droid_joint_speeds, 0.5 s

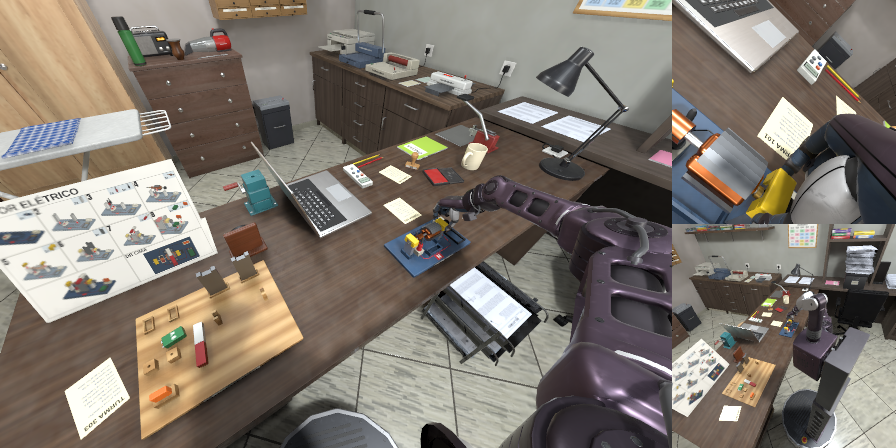R joints 78 63 -100 56 122 -38 -41, 557 -445 93, -1 0 -100, 95 31 -1, 19, tips 14 17 104, 12 60 105, 5 38 52, -8 36 47, -19 35 42. Torso joints 661. Base. Head -13 46. Camera 129 -20 613, 68 -15 -72, -22 -98 0

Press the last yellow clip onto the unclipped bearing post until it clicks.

[0.04, -0.01, -0.09, 0.00, 0.08, 0.03, -0.04, 0.95, 0.002, 0.030, -0.017, 0.006, -0.026, -0.016, 0.000, 0.000, 0.002, 0.000, 0.000, 0.000, -0.001, 0.000, 0.002, 0.001, 0.000, 0.000, 0.000, 0.00, 0.00]
